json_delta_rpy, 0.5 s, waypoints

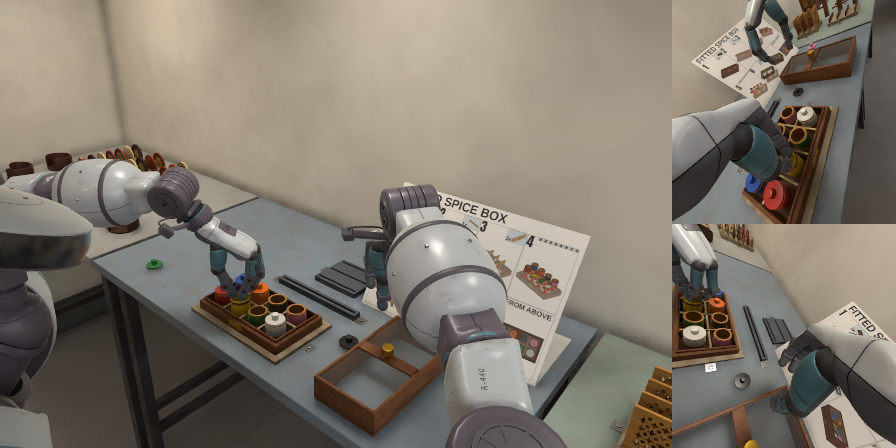R 773 110 944, 0 0 -100, 45 89 1, 52, tips 21 22 154, 34 94 155, 9 94 155. L 566 345 882, 0 1 -100, -89 46 1, 1, tips 21 -46 153, 29 -64 153, 5 -71 155. Base. Camera 238 -608 1511, 47 77 -43, 86 -51 1

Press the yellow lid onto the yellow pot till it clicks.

{"right": {"position": {"x": -0.1, "y": -0.3, "z": -0.1}, "thumb": {"thumb_x": 0.1, "thumb_y": 0.0, "thumb_z": 0.0}, "index": {"index_x": 0.0, "index_y": -0.2, "index_z": 0.0}, "middle": {"middle_x": 0.0, "middle_y": -0.3, "middle_z": 0.0}}, "left": {"position": {"x": 0.0, "y": 0.5, "z": -13.0}, "grip": 0.00, "thumb": {"thumb_x": -1.9, "thumb_y": -5.0, "thumb_z": -0.9}, "index": {"index_x": 0.0, "index_y": -1.3, "index_z": 0.6}, "middle": {"middle_x": 0.7, "middle_y": 6.2, "middle_z": -2.9}}, "base": {"forward": -0.2, "left": 0.0, "turn_left": 0.0}}
